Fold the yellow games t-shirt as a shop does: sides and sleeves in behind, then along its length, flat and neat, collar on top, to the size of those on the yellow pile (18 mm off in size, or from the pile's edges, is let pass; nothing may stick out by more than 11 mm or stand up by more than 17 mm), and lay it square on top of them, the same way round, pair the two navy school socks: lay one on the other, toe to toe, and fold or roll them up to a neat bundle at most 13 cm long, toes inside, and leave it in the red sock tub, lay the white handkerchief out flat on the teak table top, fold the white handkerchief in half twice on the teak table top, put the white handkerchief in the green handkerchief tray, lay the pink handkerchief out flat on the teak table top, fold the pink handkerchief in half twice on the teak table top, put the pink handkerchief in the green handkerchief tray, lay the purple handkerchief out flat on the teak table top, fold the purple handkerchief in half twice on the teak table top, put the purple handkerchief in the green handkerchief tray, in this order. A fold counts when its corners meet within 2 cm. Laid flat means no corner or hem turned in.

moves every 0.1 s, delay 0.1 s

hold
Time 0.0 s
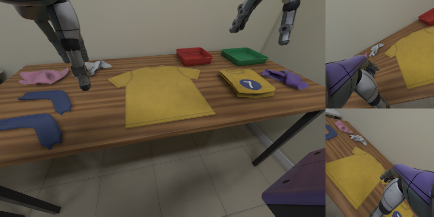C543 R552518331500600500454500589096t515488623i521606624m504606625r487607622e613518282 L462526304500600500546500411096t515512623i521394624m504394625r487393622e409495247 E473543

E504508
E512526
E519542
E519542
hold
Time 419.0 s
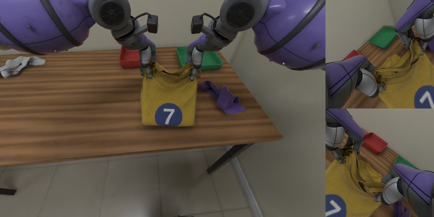C552 R523566336495598483479515597002t516538625i522554627m504555628r488547622e595533285 L488566338504599483472485405001t520457622i521440627m507443626r488450622e410522289 E500552

R499516516490501500500 L499516514490497501500
R500517515490502500500 L499518514490497501500
R500518513490502499500 L499518513490497501500
R500519513490502499500 L499519512490497501500
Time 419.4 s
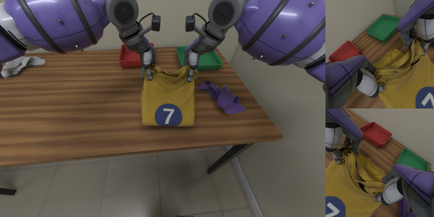C552 R522573342494595469481530594002t516538625i522554627m504555627r488547622e589535289 L487573343504595468477470408001t520457622i521440627m507443626r488450622e416525293 E500552

R499520512490502500500 L499519512490497500500
R500519511491502500500 L499520510491498500500
R500518509492501500500 L499518509492498501500e516506506
R500517507493501500500 L500516508493498501500e514504504
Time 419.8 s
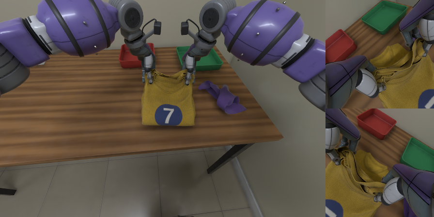C552 R522581347494589455484543589002t516538625i522554627m504555627r488547622e582538293 L487581347505589455480456412001t519458623i521440627m507443626r488450622e423529296 E500552

R500515506494501500500 L500514506494498500500
R500509504 L500509503
hold
R500499500500500500500 L500500500
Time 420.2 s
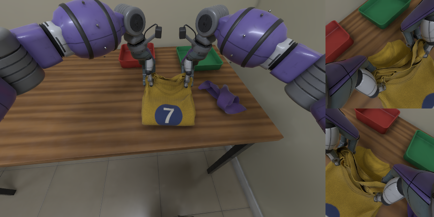C552 R522586349493586449484550585002t516538625i522554626m504555627r488547622e577540294 L487586349505585448482450415001t519458623i521440627m507443626r488450622e428531298 E500552

hold
hold
R500500500
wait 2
R500502502499500500500 L500501502499500500500
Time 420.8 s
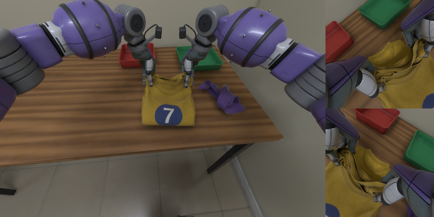C552 R522586349493586449484550585002t516538625i522554626m504555627r488547622e577540295 L487586349505586449482450415001t519458623i521440627m507443626r488450622e428531298 E500552

R501505504498500499500 L500504505
R500507506498500499500 L500507506498500501500
R500507507 L500508507498500501500
R500507507498500500500 L500507507498500501500
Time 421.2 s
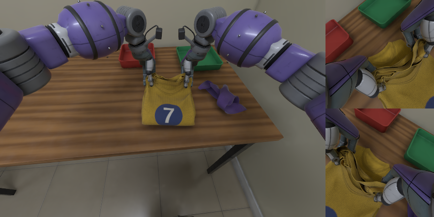C552 R522588350494585447485552584002t516538625i522554626m504555627r488547622e575540295 L487588351505585447482448416001t519458623i521440626m507443626r488450622e431532299 E500552

R500506507 L500506507i498529486
R500503506501500499500t505541477i497475487m501484491r500502500 L500503506501500500500t501468482i499526488m498514493r500499500
R500500505504500500500t502521491i498489495m500494495r499508500 L501500505504501500500t498486494i499514494m498506496r500494500
R499498504506500500500t500500499i499504499m500503498r500510500e506497498 L501498504506501499500t496504500i500502498m498498498r500492500
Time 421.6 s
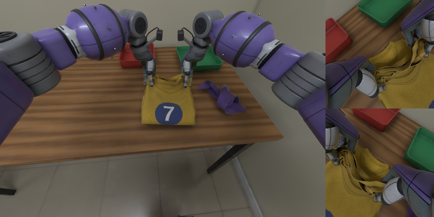C552 R522589353494585447485552584002t516538625i522554626m504555627r488548622e571541296 L487590354504585447482448416001t519458623i520440626m507443626r488450622e435533299 E500552

R500499503507500500500t500499499i500503499m500500498e508498498 L500498504507500499500t496505502i501504499m498500499r500494500
R499499503507499500500t500498500m500501499r500505500 L500499503506500499500t496511502i500499499m498496499r500492500
R500499503506499501500t500499500i500500499m500500499r500502500 L500499503506500500500t496507501i500500499m498498500r500497500
R499498504506500501500t499494500i500505499m500506499r500506500 L501498503506500500500t497511500i500493499m499493500r500493500
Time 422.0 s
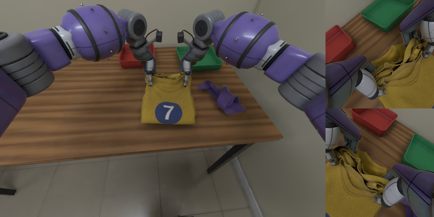C552 R522589355494589455484543589008t515535625i521559626m504558625r488558622e574540296 L487589356505589455481456412012t515467625i521440625m504440625r487440622e431533299 E500552

R500499503506500500500m500504499r500503500 L501499503507501500500t499501500i500498500m500499500r500499500
R499499503506500500500t500493499i500506500m500505500r500505500 L501499503507501499500t501504500i500495501m501495500r500494500
R499499503506500500500t500499500i500502501m500502501r500502500 L500499503506500499500t501499500i500499501m501499500r500498500
R499499504507500500500t500495500i500505501m500506501r500507500 L501499504506500499500t501505499i500493500m500493500r500492500
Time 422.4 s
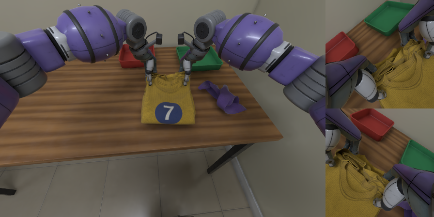C552 R522589357494593463484535592020t515529624i521564625m504563625r488563622e577541294 L487589357505593464480465408022t514472625i521435625m504436625r487435622e428532298 E500552

R500499504507499500500t500499500i500502500m500503500r500503500 L501499504507500500500t501500500i500499500m500499500r500499500
R500499505507499501500t500494500i500506500m500507500r500507500 L501499505507500500500t500505500i500495500m500495500r500495500
R499499505507500501500t500499500i500502500m500502500r500502500 L501498505507500500500t500501500i500499500m500499500r500499500
R499499506507500500500t500495500i500504500m500505500r500505500 L501499506507500499500t500506500i500494500m500493500r500493500
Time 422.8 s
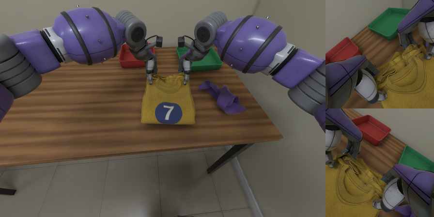C552 R521588359494596473483525595029t515525624i521569626m504569625r488569622e579542293 L488588360505596473480475405029t515475625i521431626m504431625r487431622e426532297 E500552

R500498506507500500500t500499500i500501500m500501500r500501500 L501498506507501499500t500501500i500499500m500498500r500498500
R500498506507500500500t500494500i500505500m500505500r500506500 L500498506507501500500t500505500i500495500m500495500r500495500e496497499
R500498506507500500500t500499500i500502500m500502500r500502500 L501498506507500500500t500501500i500499500m500499500r500500499e497496499
R499499506507499500500t500494500i500505500m500505500r500505500 L501499506506500499500t500506500i500494500m500495500r500495500
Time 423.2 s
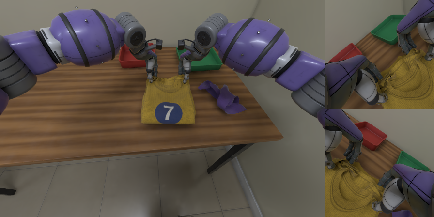C552 R521588362494598483483515597036t515521624i521573626m504573625r487573622e581542292 L488588363505598483479485403038t515479624i521427626m504426625r487426622e424532297 E500552

R499499506506500500500t501499500i500501500m500501500r500501500 L500499506506500499500t500501500i500499500m500498500r500499500
R500500506505500500500t501494500i500505500m500505500r500505500 L500500506506500500500t500506500i500495500m500495500r500495500
R500499507505500501500t500499500i500500499m500501500r500501500 L500499506505500500500t500501500i500500499m500499500r500499500
R500499507505500501500t500494500i500505500m500505500r500505500 L500500507505500499500t500506500i500495500m500495500r500495500
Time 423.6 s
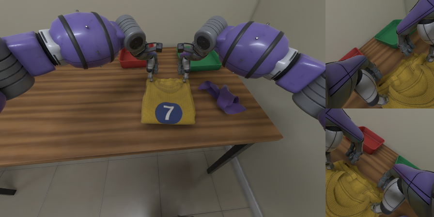C552 R521588365494599492483507598044t515517624i521577626m504577625r487577622e582543292 L488588366506599492479493402046t515483625i521423626m504422625r487422622e423532296 E500552

R500499507505500500500t500499500i500501500m500501500r500500499 L500500507505500499500t501501500i500499500m501500500r500499500
R500500507505500500500t500494500i500506500m500506500r500506500e501498500 L500500507505500500500t501506500i500494500m500495500r500494500
R500500507505500500500t500499500i500501500m500501500r500501500 L500499507505500500500t500501500i500499500m500499500r500499500
R500500508505500501500t500494500i500505500m500505500r500506500 L501500508505500499500t500506500i500494500m500494500r500494500
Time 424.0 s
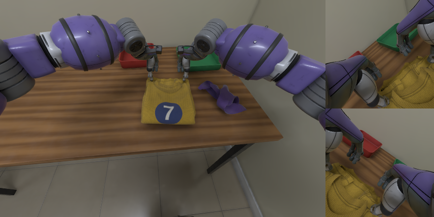C552 R521587369493600499483500598052t515513624i521581625m504581625r487581622e582543291 L488587369507600499479501402054t515488625i521419625m504419625r487418622e423533296 E500552

R499501508505500501500t500499500i500501500m501500500r500501500 L501500508505500499500t500501500i500499500m500499500r500499500
R499501508505500500500t500494500i500506500m500506500r500506500 L500501508505500500500t500506500i500494500m500494500r500494500
R500500509505500500500t500493500i500507500m500508500r500507500 L500501509505500500500t500507500i500494500m500494500r500494500
R500500506504500500500t500493500m500507500 L500501506
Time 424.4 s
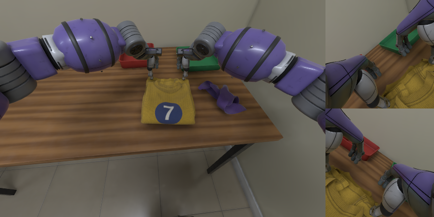C552 R521588372493600506482492598061t515509624i521585625m504585625r487586622e582544291 L489588373508599507479508403063t515492625i521414625m504414625r487413622e423534296 E500552

hold
hold
hold
R501496500501500500500 L500496500502500499500
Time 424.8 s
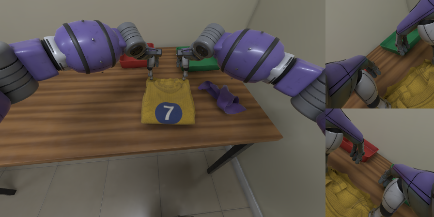C552 R521588373492599509482490598071t515503624i521590625m504590625r487590622e582545291 L489588374508599508479510403072t515497625i521410625m504410625r487410622e423535296 E500552

R501492499502500501500 L500492499503500499500
R500490498502500501500 L500490499503500499500
R500492498502500500500 L500491498503500500500
R500494498502500500500 L500494497503500500500
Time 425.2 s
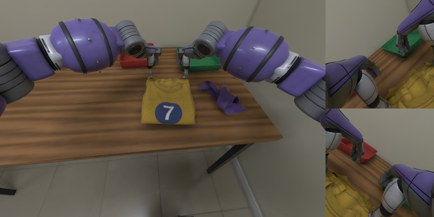C552 R521584373492599512483487598071t515503624i521590625m504590625r487590622e583544291 L489584374509599512479514403072t515497625i521410625m504410625r487410622e422534296 E500552

R500496497502500501500 L500496496502500499500
R500498493503500501500 L499498494502500499500
R499499489504500501500 L499499490503500499500e490499496
R497499484504500501500 L498499486504500499500e487499494
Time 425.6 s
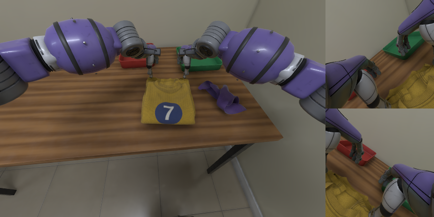C552 R521583371491598516483483597071t515503624i521590625m504590625r487590622e585544289 L488583372510598516480518404072t515497625i521410625m504410625r487410622e419534294 E500552

R496499482503500500500 L496499484504500499500
R496500483503500500500 L497500484503500500500
R497502485503500501500 L497502487503500500500
R498502491502500501500 L499502493
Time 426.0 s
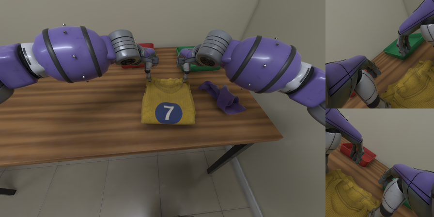C552 R519583364490597521483478596071t515503624i521590625m504590625r487590622e590546286 L487583365511597521480523405072t515497625i521410625m504410625r487410622e414535292 E500552

R499503496 L499504497501500499500
R500507499500500500500 L500507499
R500510500e501501499 L500510500
R500512501 L500512501
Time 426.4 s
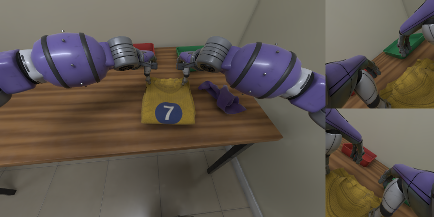C552 R519585362490597522483476596071t515503624i521590625m504590625r487590622e591548285 L487585364512597523480525405072t515497625i521410625m504410625r487410622e412536290 E500552

R500511501 L500511501
R500510501 L500510501
R500507502 L500507501
R500505503 L500504503
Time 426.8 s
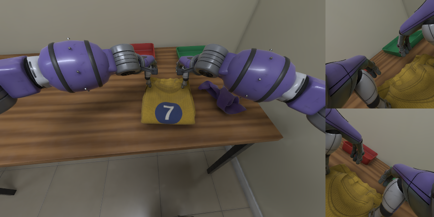C552 R519589363490597522483476596071t515503624i521590625m504590625r487590622e591549285 L487589364512597523480525405072t515497625i521410625m504410625r487410622e412539290 E500552

R500502503 L500502504
R500501504 L500501505
R499500505 L500500505
R500500506 L500500505t500499500
